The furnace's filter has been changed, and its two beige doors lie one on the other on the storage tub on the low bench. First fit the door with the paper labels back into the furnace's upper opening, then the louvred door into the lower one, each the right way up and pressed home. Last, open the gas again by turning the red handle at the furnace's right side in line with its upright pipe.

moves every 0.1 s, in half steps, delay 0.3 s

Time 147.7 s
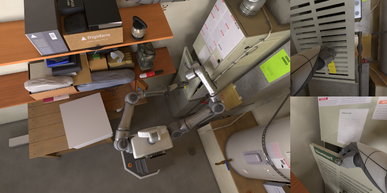C567 R622800453488584553585482549001t521563630i523586635m506576635r489576631e665796358 L623884426569570481436546439037t530396601i528348609m504336612r481344606e498834383

Rt502538469r500505501 Lm501496496
Rt502538469
Rt502538470r500501500 Lm502496495
Rt502538470r500494499 Lm502498497
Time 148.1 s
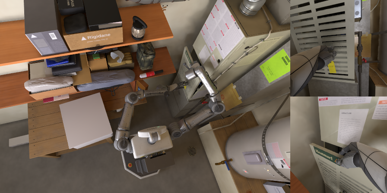C567 R622800453488584553585481549001t521564630i523586635m506576635r489573630e665796358 L623885426569570480436546439038t530396601i528348609m504335611r481344606e498834383

Rt502538470r500493499
Rt502538470r500499500 Lm502496495
Rt502538469r500506501
Rt502538469
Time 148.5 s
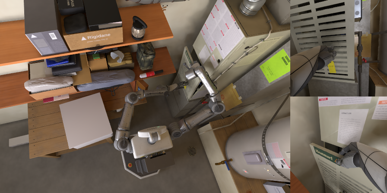C567 R622800453488584553585481549001t521564630i523586635m506576635r489575631e665796358 L623885426569570480436546439038t530396601i528348609m504335611r481344606e498834382

Rt502538470r500503500
Rt502538470r500493498 Lm503496495
Rt502538470
Rt502538470r500495499
